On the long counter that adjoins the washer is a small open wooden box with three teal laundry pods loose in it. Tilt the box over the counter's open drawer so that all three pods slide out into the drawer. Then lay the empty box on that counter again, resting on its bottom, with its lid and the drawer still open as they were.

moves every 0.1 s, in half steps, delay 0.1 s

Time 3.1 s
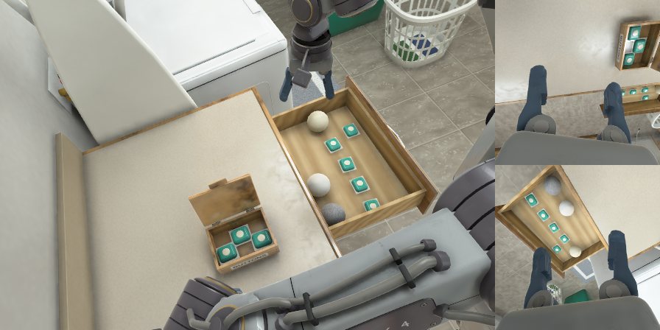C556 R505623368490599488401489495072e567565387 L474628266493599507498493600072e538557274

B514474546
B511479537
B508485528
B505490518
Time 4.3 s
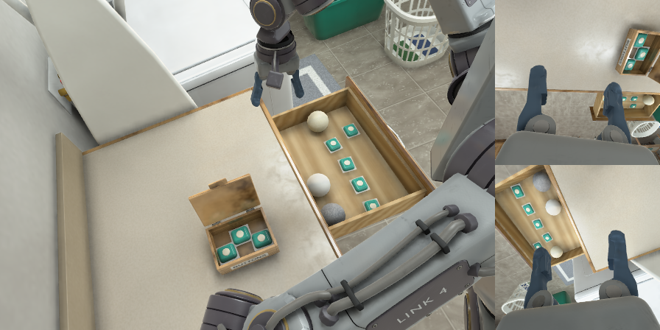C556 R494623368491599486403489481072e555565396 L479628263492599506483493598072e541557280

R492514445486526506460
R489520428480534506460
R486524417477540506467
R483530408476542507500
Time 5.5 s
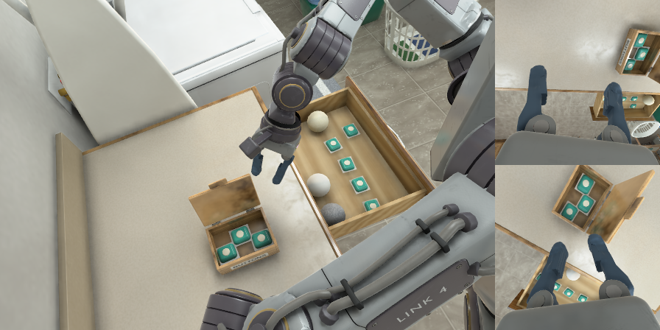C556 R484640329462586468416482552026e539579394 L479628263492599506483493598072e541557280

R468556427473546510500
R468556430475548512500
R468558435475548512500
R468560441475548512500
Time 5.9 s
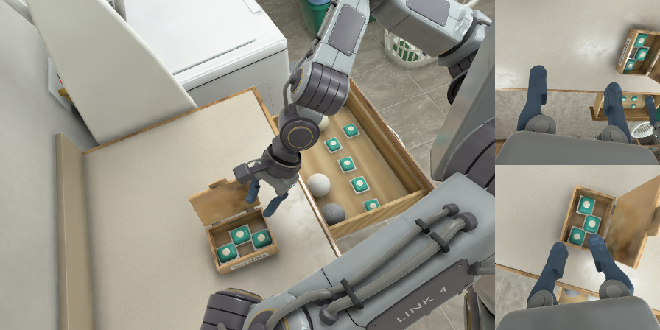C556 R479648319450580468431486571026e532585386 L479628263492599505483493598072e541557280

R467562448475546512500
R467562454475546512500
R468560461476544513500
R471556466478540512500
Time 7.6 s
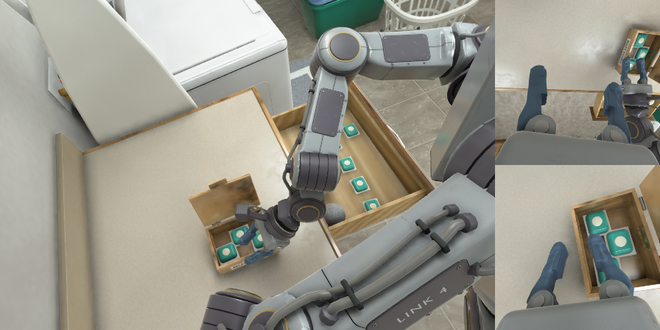C556 R470671307430567476467500594026e522609371 L479628263492599506483493598072e541557280

R500558497500498500500
R500538500
hold
hold
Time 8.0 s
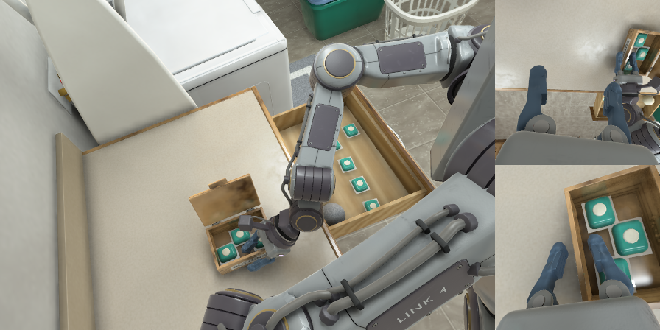C556 R469680306430567475466500594026e521613370 L479628263492599506483493598072e541557280

R500502500500500500474
hold
hold
hold
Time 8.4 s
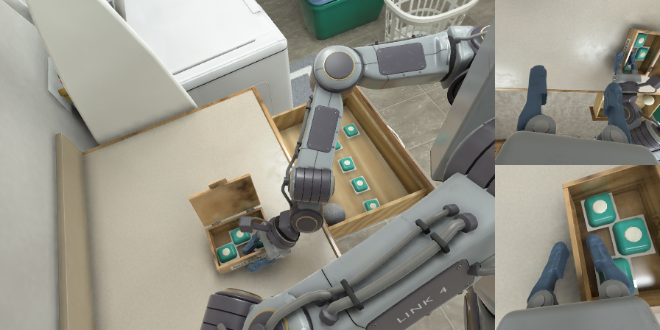C556 R469681306430567475466500594016e521613370 L479628263492599506483493598072e541557280

hold
hold
hold
hold
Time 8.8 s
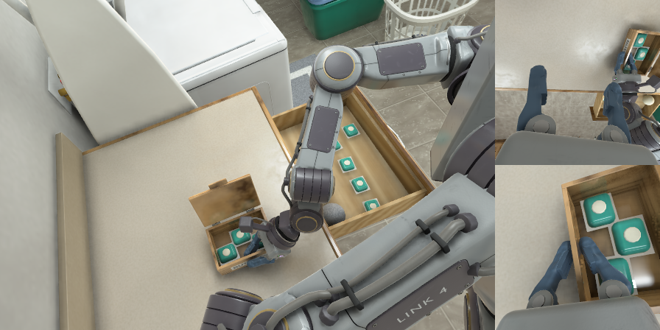C556 R469681306430567475466500594005e521613370 L479628263492599506483493598072e541557280

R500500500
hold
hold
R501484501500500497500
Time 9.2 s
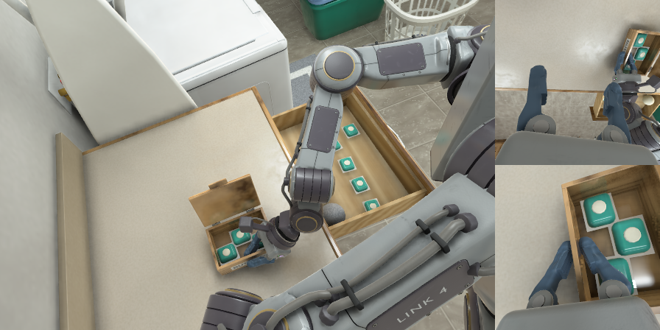C556 R469681306430567475466500594005e521613370 L479628263492599506483493598072e541557280

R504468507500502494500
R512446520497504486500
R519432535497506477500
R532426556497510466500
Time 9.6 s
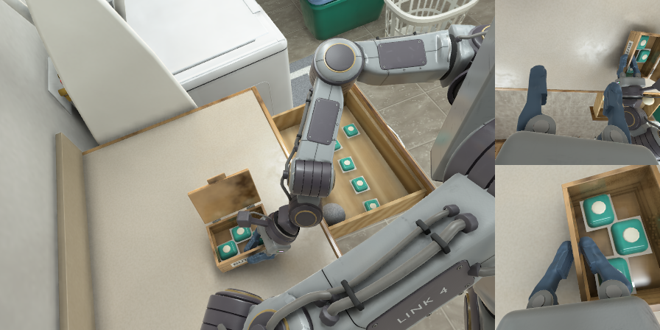C556 R471674309434571475468503595008e522609373 L479628263492599506483493598072e541557280

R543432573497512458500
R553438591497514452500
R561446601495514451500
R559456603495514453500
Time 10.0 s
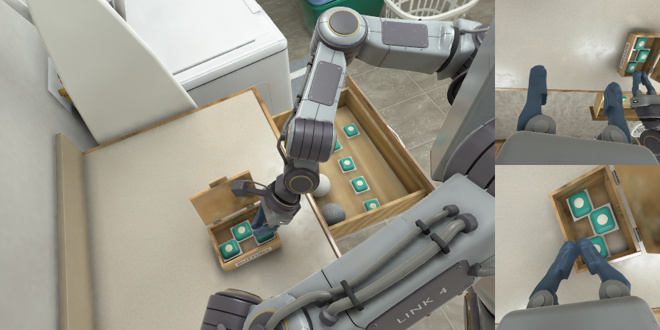C556 R480663323453585477477513596000e525601385 L479628263492599506483493598072e541557280

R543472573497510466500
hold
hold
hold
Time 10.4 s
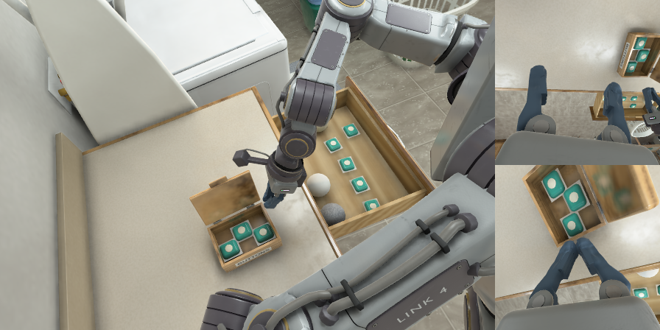C556 R484660330461589477482517597000e527599393 L479628263492599506483493598072e541557280

hold
hold
R496502490500496508526
R490506479502492516500
R483510466502488527500
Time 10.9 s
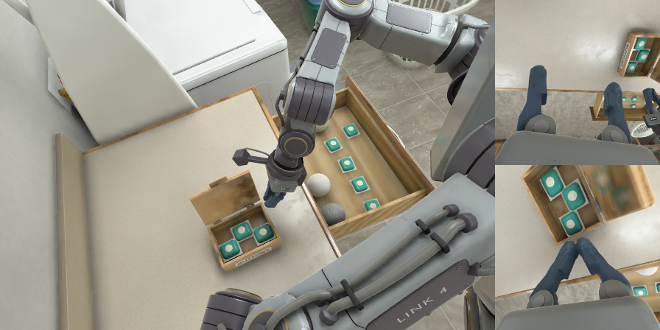C556 R483661329459588477480516597002e527599392 L479628263492599506483493598072e541557280

R478512456502486535500
R474514449503482542500
R473514445503480545500
R473514445505480547500
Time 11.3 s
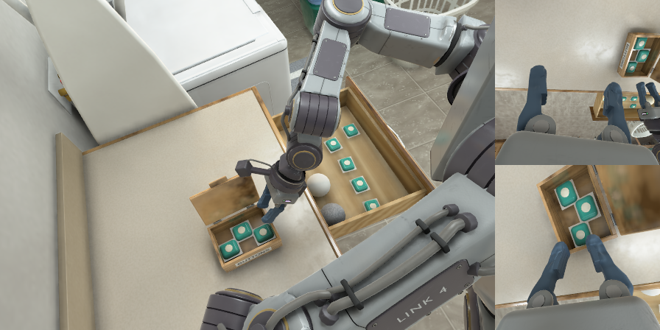C556 R480662323447581475471510595026e525601388 L479628263492599506483493598072e541557280

R474514447503482542500
R475516445502486533500
R477516447
R484512459
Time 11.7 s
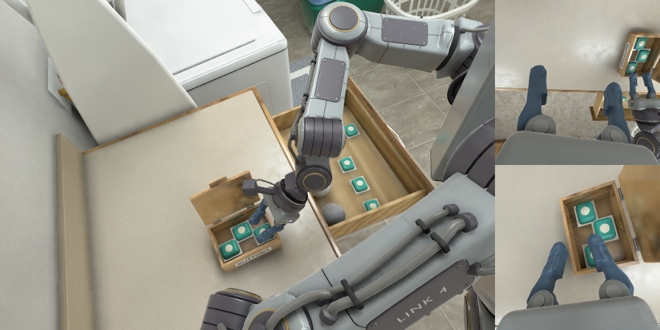C556 R476665315433569471461501592026e523604382 L479628263492599506483493598072e541557280

R490506476
hold
hold
hold
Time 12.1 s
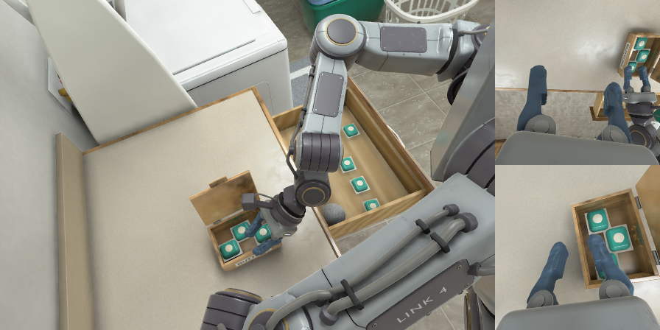C556 R474666311432567470460500592026e523605380 L479628263492599506483493598072e541557280

hold
R496520496
R490540493
R487560490
R489568492
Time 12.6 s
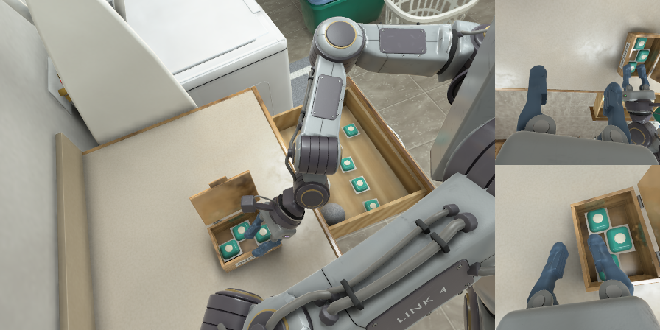C556 R473669310432567470460500592026e522608378 L479628263492599506483493598072e541557280

R493564493
R496554496
R499534499
hold
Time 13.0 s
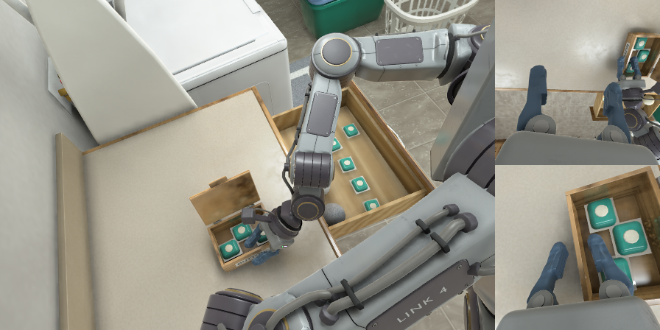C556 R471680309432567470460500592026e521614376 L479628263492599506483493598072e541557280

hold
R500502500500498500474
hold
R500502500
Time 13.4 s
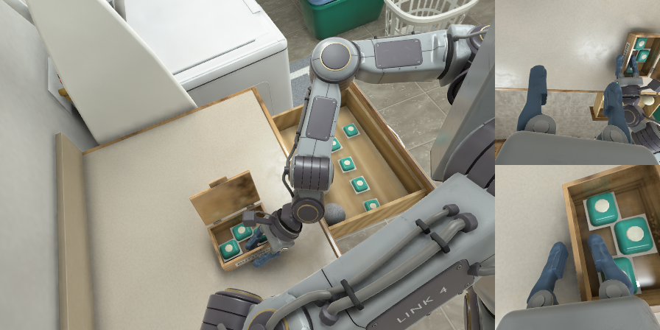C556 R472681309432567470460500591024e521614377 L479628263492599506483493598072e541557280

R500502500500500500500
hold
R500500500
hold
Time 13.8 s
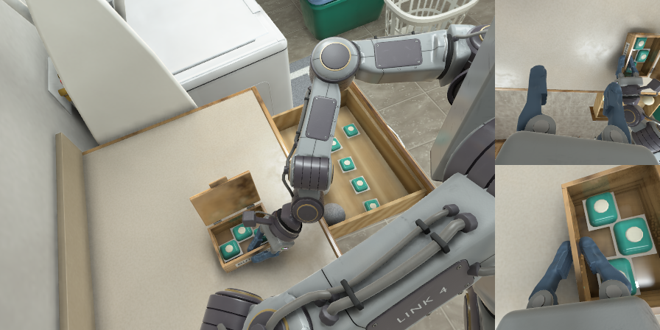C556 R471681309432567470459500591006e521614377 L479628263492599506483493598072e541557280

hold
hold
hold
R501488501
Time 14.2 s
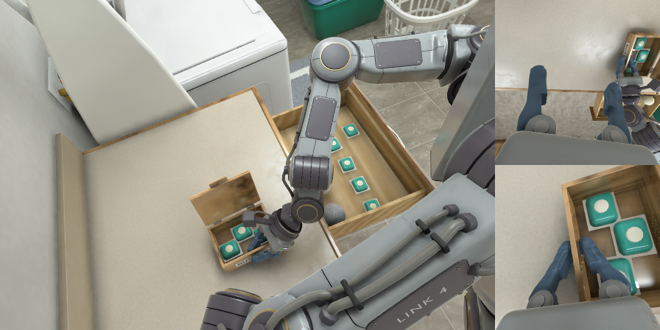C556 R471681309432567470459500591005e521614377 L479628263492599506483493598072e541557280

R501474504500502497500
R504460510500504494500
R506454514501504490500
R506462511500502492500
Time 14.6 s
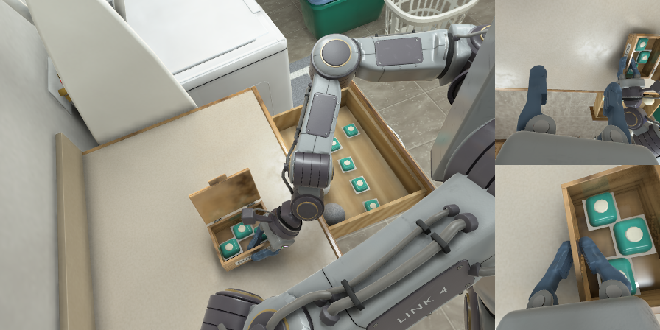C556 R472676310434569470461502592005e522612378 L479628263492599506483493598072e541557280

R504476507
hold
hold
hold
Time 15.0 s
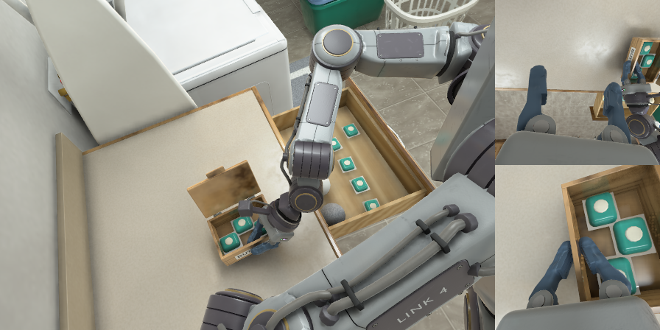C556 R473673311436570470461503592005e522610379 L479628263492599506483493598072e541557280

hold
R507482513501504493500
R514466528501506484500
R526452548500510472500
R536446566500512463500
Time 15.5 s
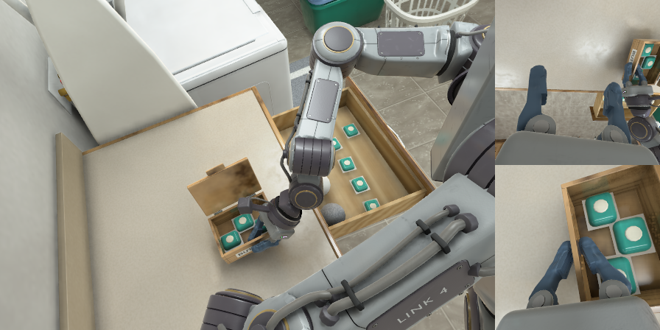C556 R474671313439573471463506593005e523607382 L479628263492599506483493598072e541557280

R546446584498514456500
R553448597498516453500
R559452608498516451500
R564456615498516451500
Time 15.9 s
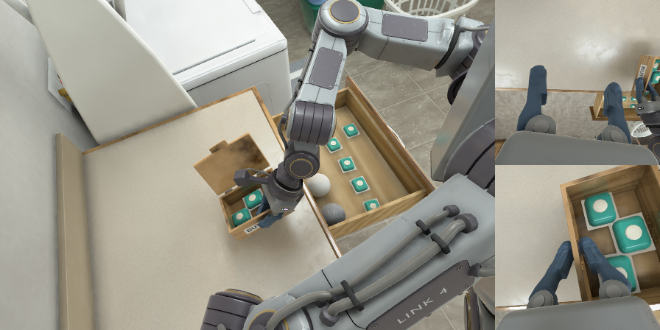C556 R481663326455585474473515595005e527601393 L479628263492599506483493598072e541557280

R566462621498516451500
R568468625498516451500
R569472627499516449500e559472577
R569478627498516448500e563464567
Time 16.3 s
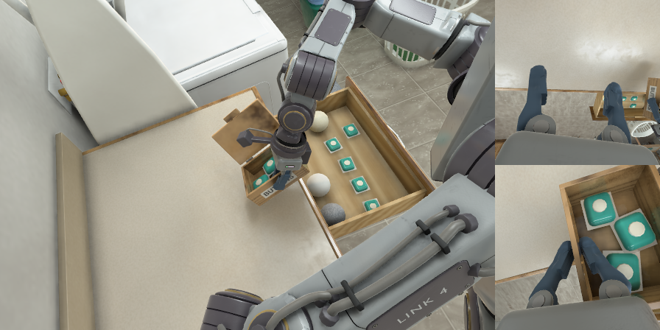C556 R493656347479595475488523597005e535597407 L479628263492599506483493598072e541557280

R568480622498516448500e564460557
R566482618497516449500e560462545
R562484611498516451500e553464532
R556488600498516453500e543462516
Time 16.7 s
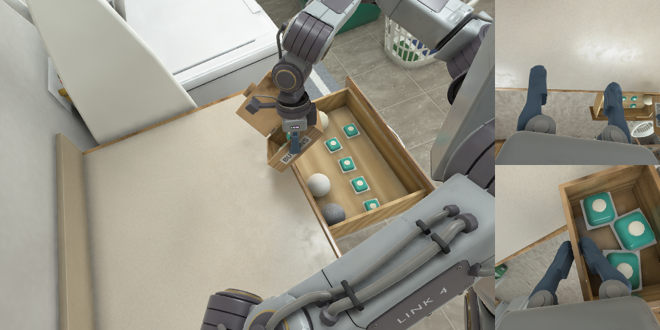C556 R502654363501597474501526597005e545591415 L479628263492599506483493598072e541557280

R548490583498514459500e530464504
R536492566498512465500e518468496
R523494542e510478493
Re504486493
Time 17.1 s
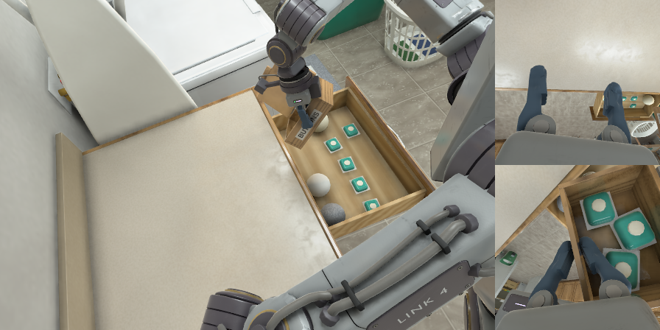C556 R510653376520594471514526595005e549587416 L479628263492599506483493598072e541557280

R504498510
hold
R500498503501500499500
hold
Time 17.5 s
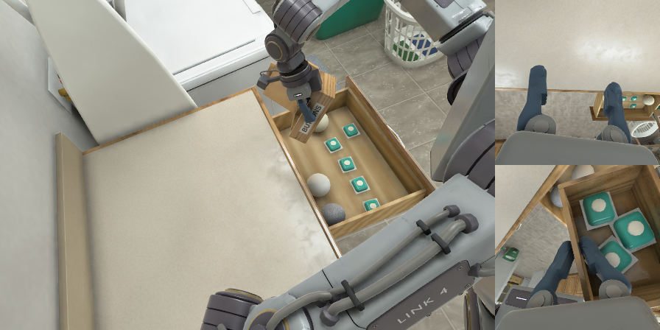C556 R511653378522593471516526595005e549586415 L479628263492599506483493598072e541557280

hold
R500514497494508497500
R500530494486514495500
R499534493477522489500
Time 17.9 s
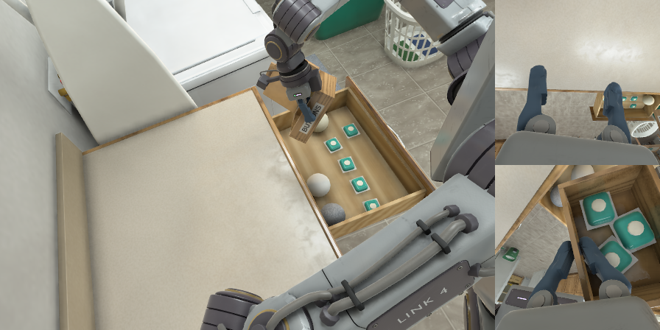C556 R511654378523592469518527595005e549588417 L479628263492599506483493598072e541557280

R496530493473528485500
R494520494472532483500
R493514496470534479500
R490508499471532478500
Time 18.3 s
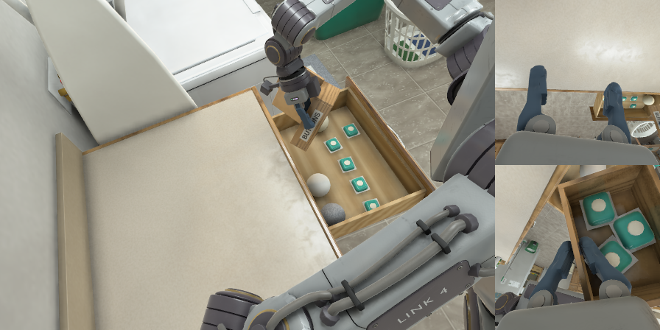C556 R510659376524583450536540584005e550595422 L479628263492599506483493598072e541557280

R490506502471532475500
R487504504473528473500
R487504507473524473500
R486502509471520475500
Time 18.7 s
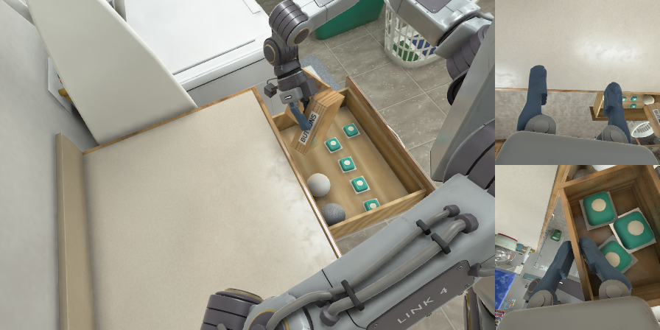C556 R508660377525572436553546572005e550601424 L479628263492599506483493598072e541557280

R487502510473518476500
R489502511474514478500
R489502511476512479500
R487502513476510479500
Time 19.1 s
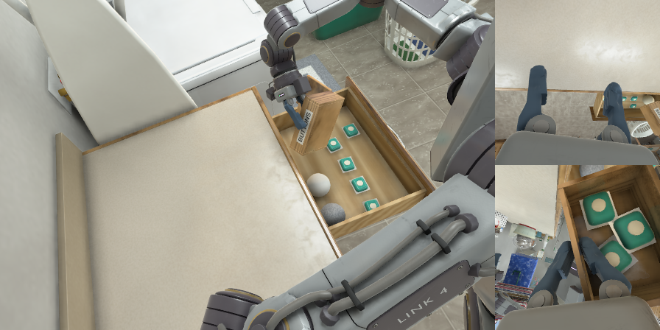C556 R506660378527558423565548559005e548605423 L479628263492599506483493598072e541557280

R486502514476508479500
R487504516476506479500
R487504516476504479500e459518468
R486502517474504480500e461520465
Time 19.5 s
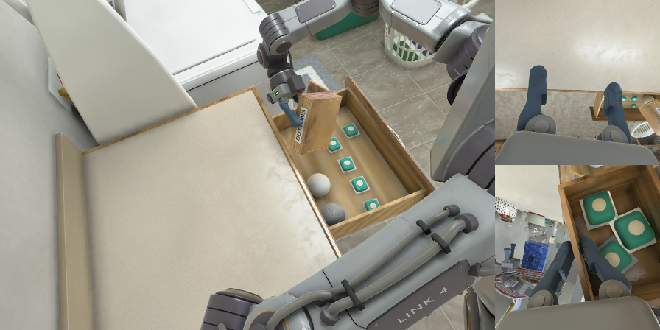C556 R504661380529544415573548549005e543608420 L479628263492599506483493598072e541557280

R485502516474504480500
R485502516474502480500
R487502516477502480500
R492502511483500486500
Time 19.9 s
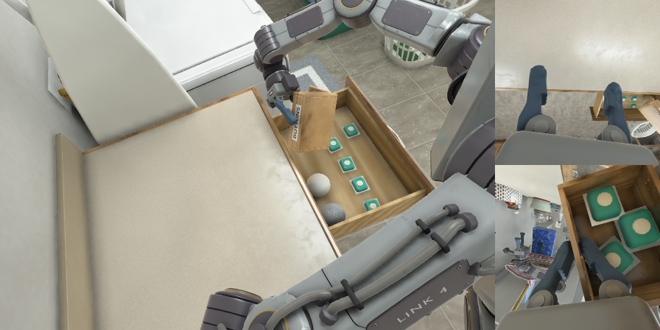C556 R502661383532526409579546541005e537612415 L479628263492599506483493598072e541557280

R496500507
hold
hold
hold
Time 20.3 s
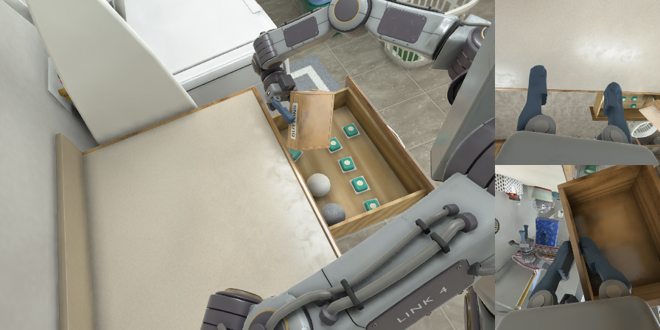C556 R501661384532521408580545539005e536615414 L479628263492599506483493598072e541557280

hold
hold
R504488490506500506500
R508476480510498513500
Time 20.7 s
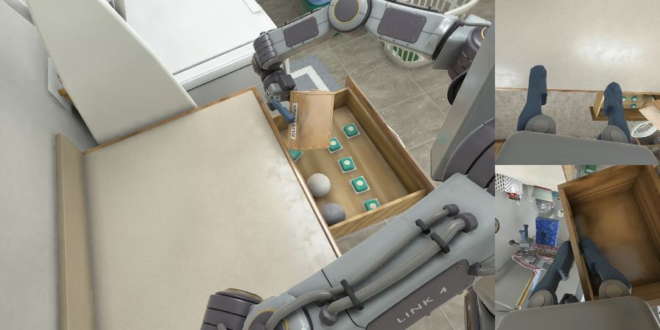C556 R501661384532521408580545539005e536614414 L479628263492599506483493598072e541557280

R512462470517496522500
R514454463523494528500
R514450457527492535500
R512450453530490538500
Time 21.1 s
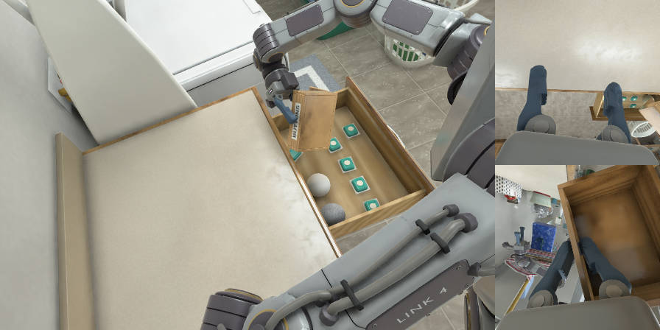C556 R503655378530536412573552545005e541608418 L479628263492599506483493598072e541557280

R508452452532490542500
R504456450532490542500
R497460449532490542500
R491466446530490541500
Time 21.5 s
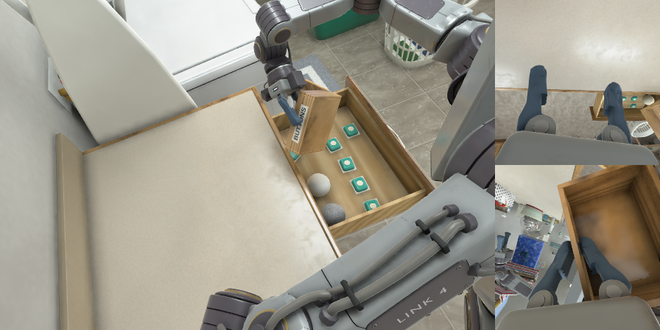C556 R504649371525554420559557557005e547606423 L479628263492599506483493598072e541557280

R484474442529490542500
R481480439529490542500
R477488438529490542500
R474492435529488542500
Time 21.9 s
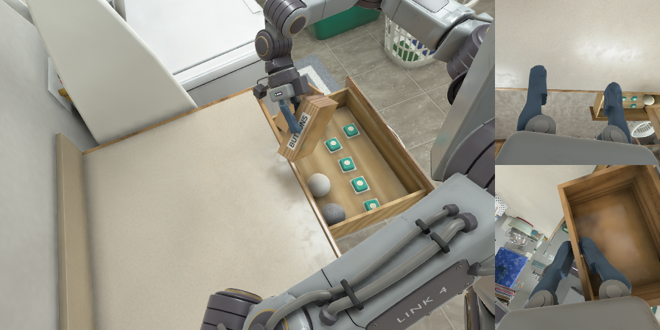C556 R501645361514573433540558571005e547603422 L479628263492599506483493598072e541557280

R470500434529488542500
R467504431529488542500
R464512428527488544500
R462516427527488544500
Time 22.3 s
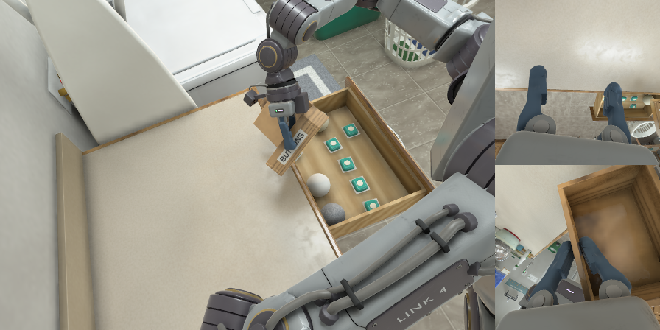C556 R497646352502583445524553581005e542599416 L479628263492600506483493598072e541557280

R460522427527488544500
R457528427527488544500
R455532426526488542500
R454538424527488544500
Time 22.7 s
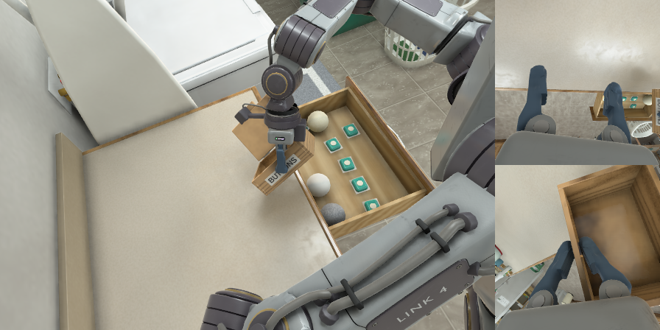C556 R491650340485589457507544589005e535596406 L479628263492600506483493598072e541557280

R454542424527488544500
R452546426527488544500
R452548426526488545500
R453552428526488545500
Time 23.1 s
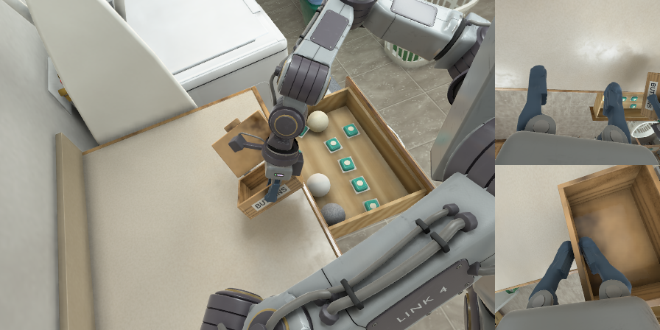C556 R482657327464588469490529595005e529595392 L479628263492600505483493598072e541557280

R454556430526488545500
R455560434526488545500
R458564437526488545500
R461564442525488544500e482556418
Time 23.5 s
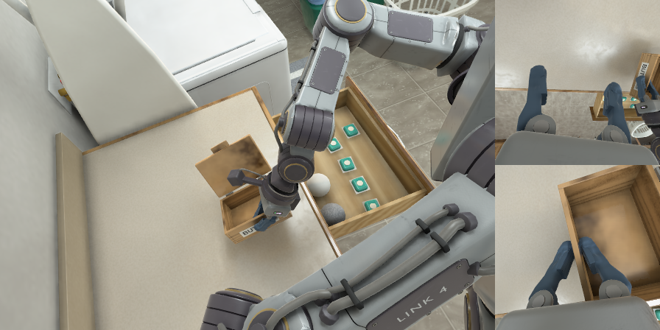C556 R476665317448582477480514597005e524599377 L479628263492600505483493598072e541557280

R468564452520488539500e484568437
R476562462517490534500e487576453
R483556475514494525500e494568469
R489548486509498517520e494554477
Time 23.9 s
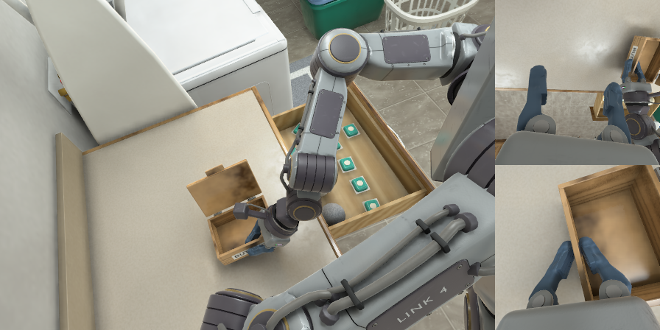C556 R471675309433572481472499596005e522610368 L479628263492599505483493598072e541557280

R494534494e499540493
R497522500e497528500
Re497518503
R499506501501500501500
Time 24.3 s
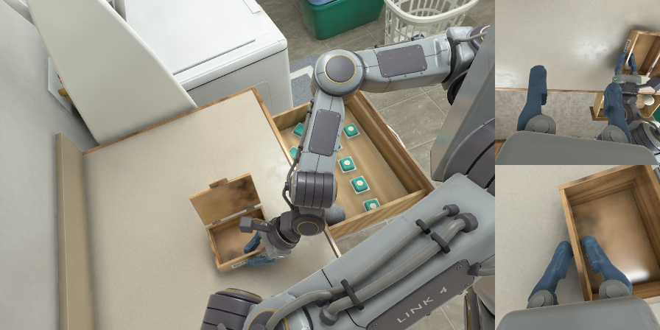C556 R470681308429569483472495596025e521615368 L479628263492599506483493598072e541556280

hold
hold
hold
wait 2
R503482500e499500507
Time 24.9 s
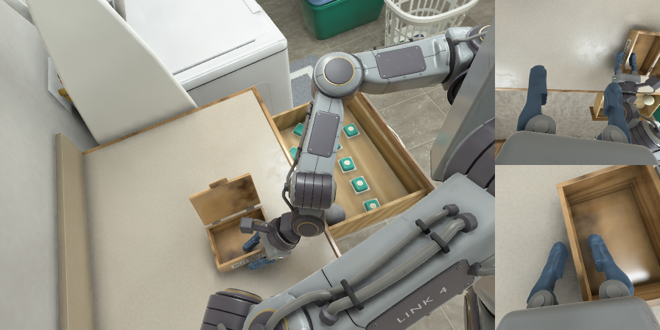C556 R470681308429568483472494596026e521615368 L479628263492599506483493598072e541557280

R506460500500500500540e500496514
R514434503500500500540e502478518
R523416505500500500540e502466518
R537410505500500500540
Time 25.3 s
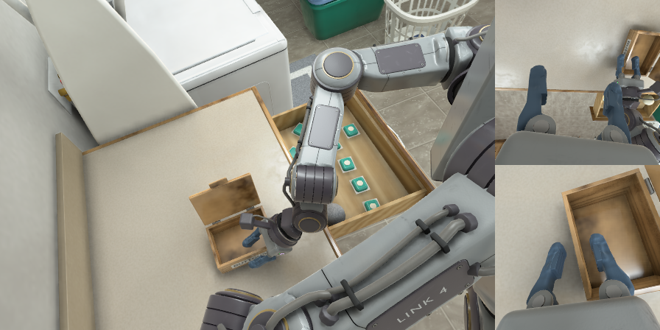C556 R472671308429568483471495596043e521613370 L479628263492599506483493598072e541556280

R547414507500500500533
R550428507
R545446508
R531466505
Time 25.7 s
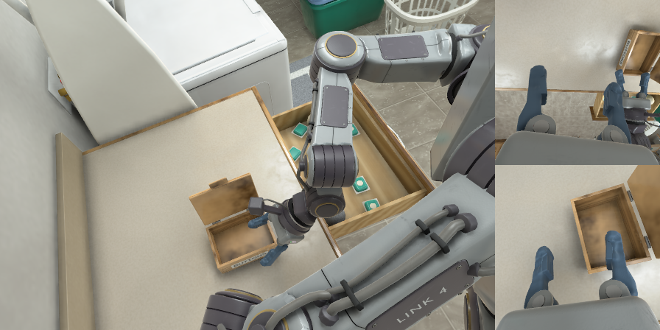C556 R480660309429568482471495596072e522607372 L479628263492599506483493598072e541556280

hold
hold
hold
hold
